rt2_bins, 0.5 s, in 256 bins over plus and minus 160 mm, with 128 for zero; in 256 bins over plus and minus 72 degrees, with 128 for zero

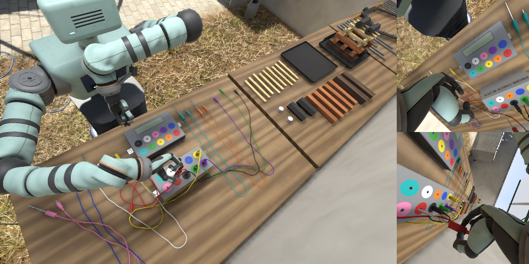R 673 -47 1015, 79 31 -53, -39 92 -4, 3, tips 14 28 90, 16 48 92, 5 38 52. L 446 -68 1037, 92 -2 -39, 38 27 88, 10, tips 14 -23 91, 15 -56 92, 5 -36 62. Base. Camera 763 -165 1584, -25 40 -88, 68 72 14

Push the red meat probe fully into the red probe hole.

0 127 128 127 128 128 128 255 128 128 128 128 128 128 128 128 128 128 128 128 128 128 128 223 128 128 128 128 128 128 128 128 128 128 128 128
